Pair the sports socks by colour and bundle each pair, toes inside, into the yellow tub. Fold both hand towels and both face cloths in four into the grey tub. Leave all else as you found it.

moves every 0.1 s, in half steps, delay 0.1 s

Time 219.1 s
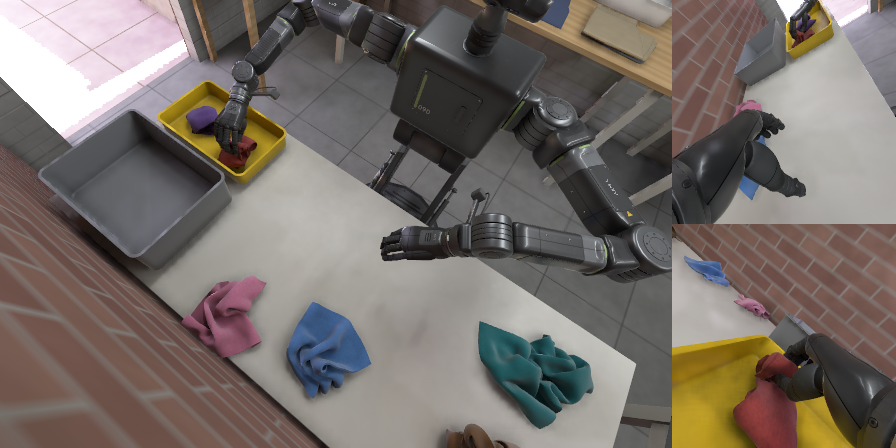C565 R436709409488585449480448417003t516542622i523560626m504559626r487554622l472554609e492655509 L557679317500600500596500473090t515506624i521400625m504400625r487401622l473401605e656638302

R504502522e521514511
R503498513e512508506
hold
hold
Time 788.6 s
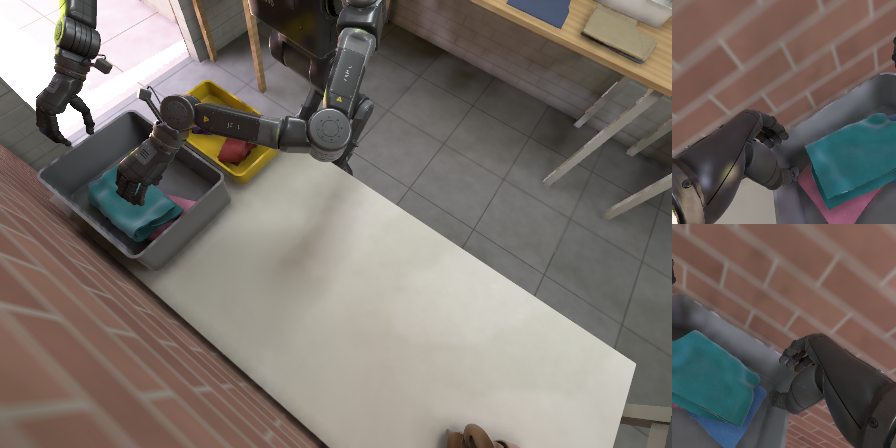C565 R350669387496595470447472420045t515517624i521577625m504577625r487578622l472579609e361606497 L400669350472595488561528574045t514483624i521423625m504423625r488423622l472421609e508639368

R526468562496498496500t500498500i500502500m500502500r500502500l500502500e495482566 L575468524503502506500t500502500i500498500m500498500r500498500l500498500
R527470567495498497500 L581470524503502506500t500502500
R528478564496498496500 L578478524504502504500e576492491
R518480541 L550484517
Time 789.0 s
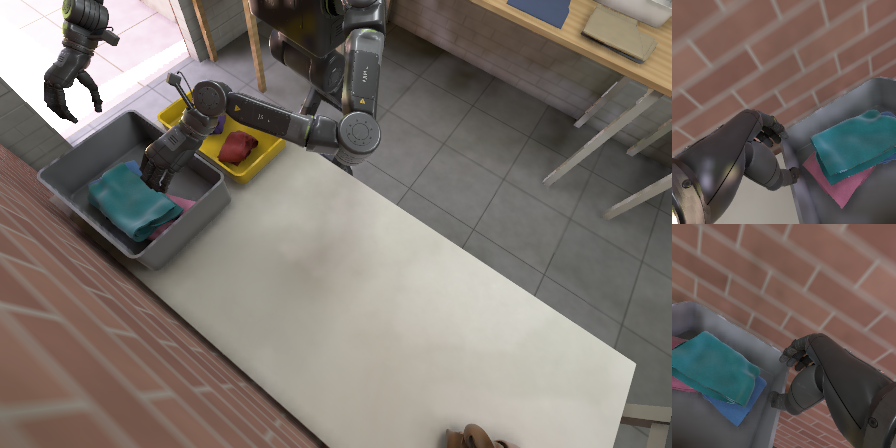C565 R355663400499594466447471420049t515515624i521579625m504579625r487580622l472581610e359604512 L415663355468594489561530574049t515485624i521421625m504421625r488421621l472418609e523639365

R509492516 L519494507
hold
hold
hold
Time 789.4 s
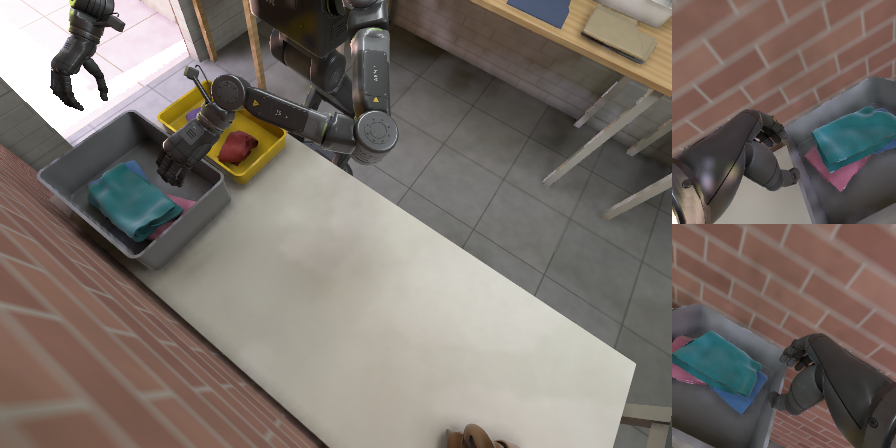C565 R357661405501594465447471420050t515515624i521579625m504580625r487580622l472582610e359604518 L421661358466594490561530574050t515486624i521421625m504421625r488420621l473418609e529637365

hold
hold
R501498501 L503496503
hold
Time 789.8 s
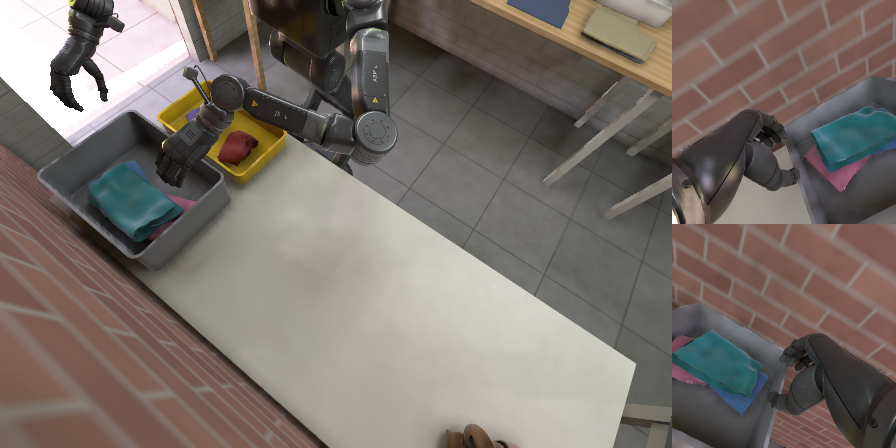C565 R357661405501594465447471420050t515515624i521579625m504580625r487580622l472582610e359603518 L421661358467594490561530574050t515486624i521421625m504421625r488420621l473418609e529637365

hold
hold
hold
B500502500
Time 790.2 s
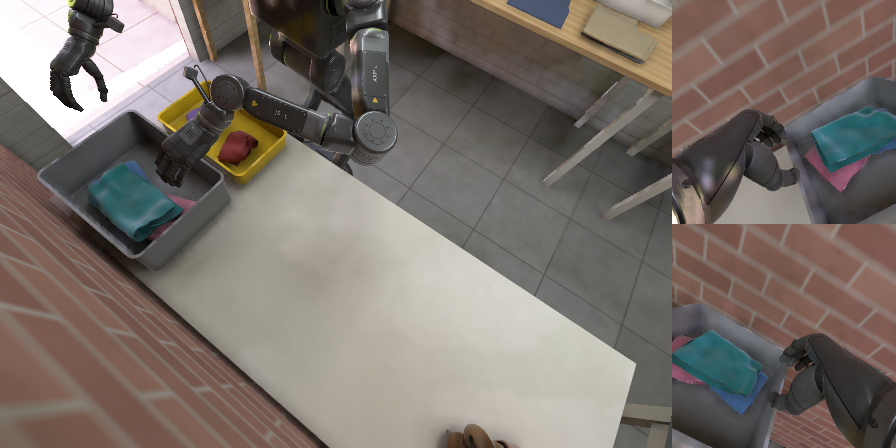C565 R357661405501594465447471420050t515515624i521579625m504580625r487580622l472582610e359604518 L421661358467594490561529574050t515486624i521421625m504421625r488420621l473418609e529637365

B500506500
B500512501
B499519501
B499526501
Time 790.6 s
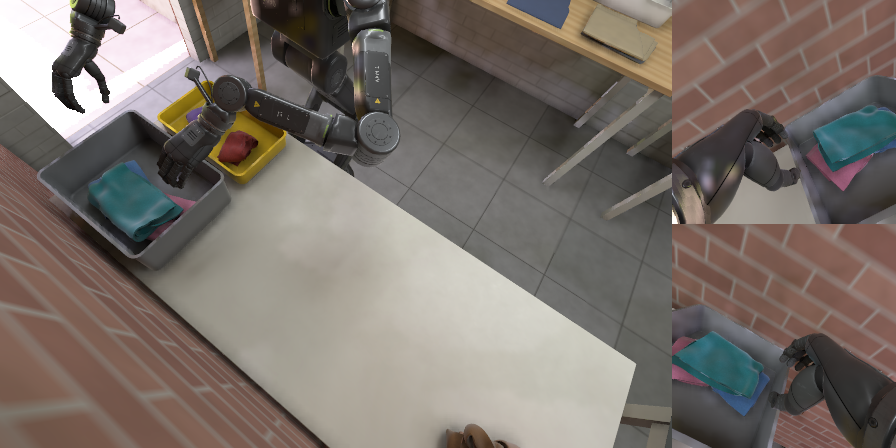C565 R359661403501594465447471420050t515515624i521579625m504580625r487580622l472582610e361604516 L423661356467594490561530574050t515486624i521421625m504421625r488420621l473418609e531637363

B498533502
B498539502
B498544502
B499549502
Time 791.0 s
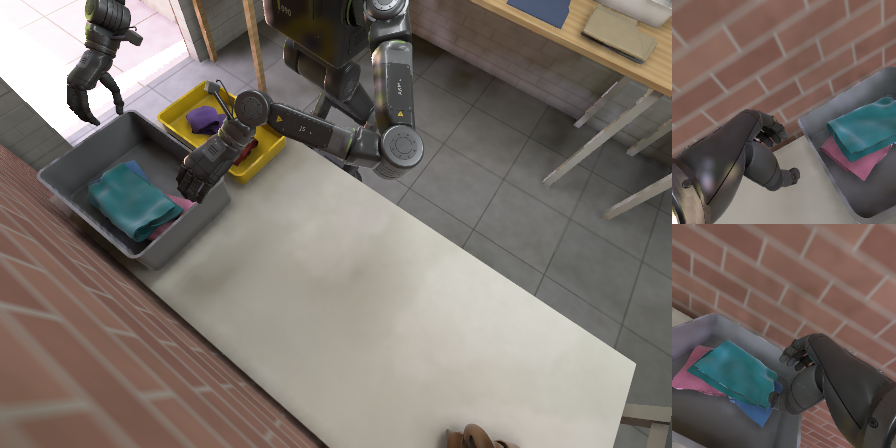C565 R371661394501594465447471420050t515515624i521579625m504580625r487580622l472582610e371603507 L436661346467594490560530574050t515486624i521421625m504421625r488420621l473418609e543637356

B498554503
B498558503
B497562504
B497565504
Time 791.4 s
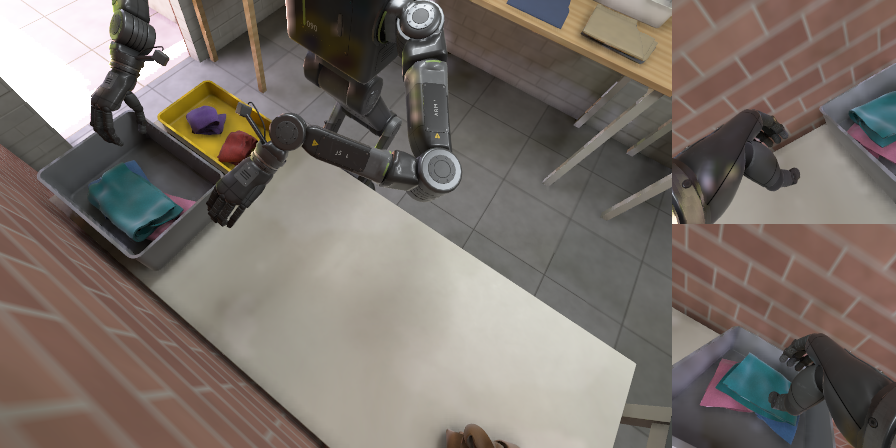C565 R389661378501594465448471420050t515515624i521579625m504580625r487580622l472582610e388604493 L455661332467594489560529575050t515486624i521421625m504421625r488420621l473418609e560637343

B497567504
B497570503
B497571503
B497571504
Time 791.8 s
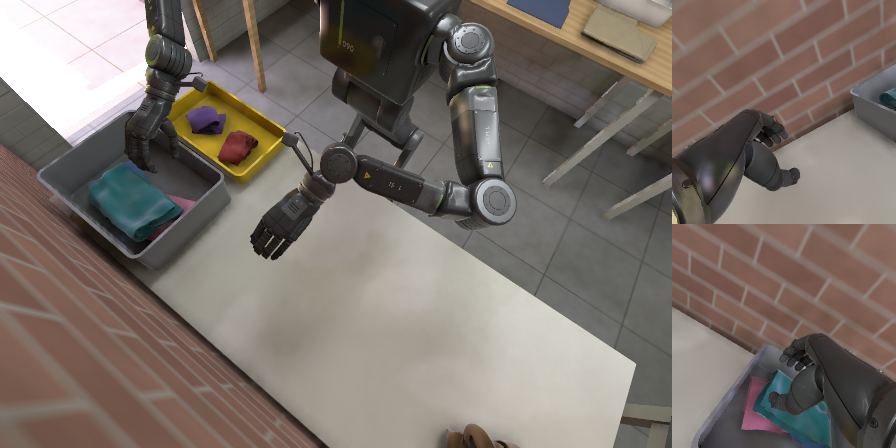C565 R413661360502594465449471419050t515515624i521579625m504580625r487580622l472582610e411604475 L479661314467594489559530575050t515486624i521421625m504421625r488420621l473418609e584637326

L503498500 B498572504
B498571504
B497570503
B497567504
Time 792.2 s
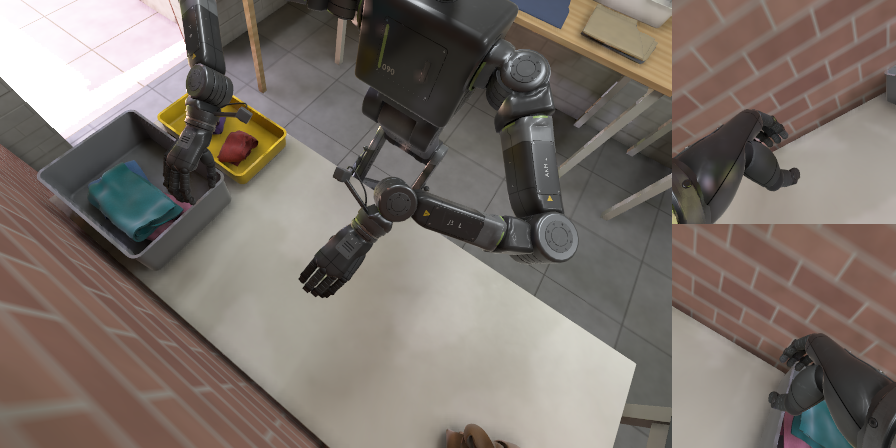C565 R438661340502594465450471419050t515515624i521579625m504580625r487580622l472582610e434604455 L505661295467594489558529576050t515486624i521421625m504421625r488420621l473418609e609637309

B497565504
B497561503
B497558503
B498553503
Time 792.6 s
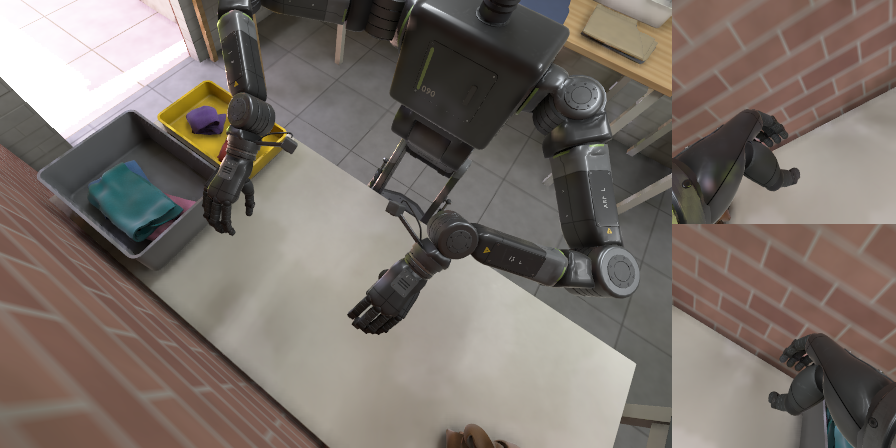C565 R461661324502594465451471418050t515515624i521579625m504580625r487580622l472582610e456604438 L528661279467594489557530576050t515486624i521421625m504421625r488420621l473418609e633637293

B499548503
B499543502
B498537501
B498531501
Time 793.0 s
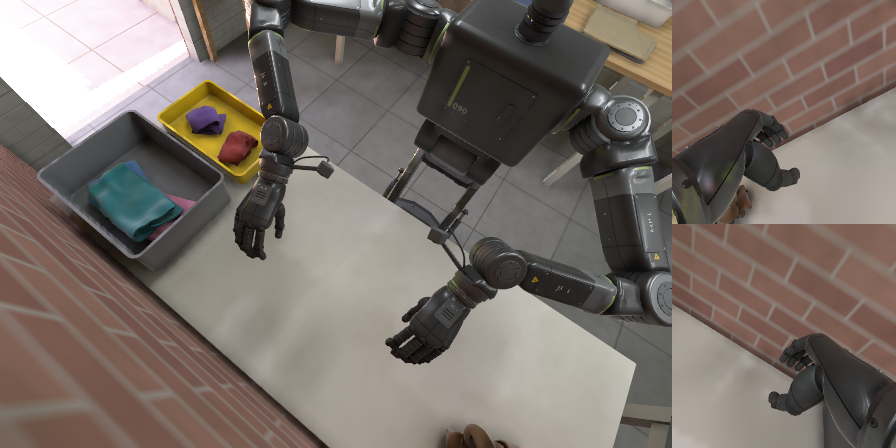C565 R478661311503594465451471418050t515515624i521579625m504580625r487580622l472582610e473604425 L545661267467594488557529577050t515486624i521421625m504421625r488420621l473418609e650637282

B499525501
B500518501
B500511501
hold
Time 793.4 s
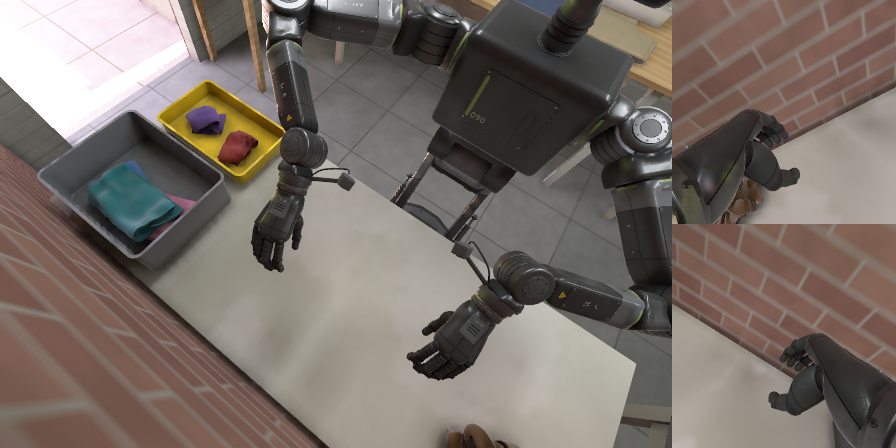C565 R486661305502594465452471418050t515515624i521579625m504580625r487580622l472582610e482604419 L553661262467594488556530577050t515486624i521421625m504421625r488420621l473418609e660637276

hold
hold
hold
hold
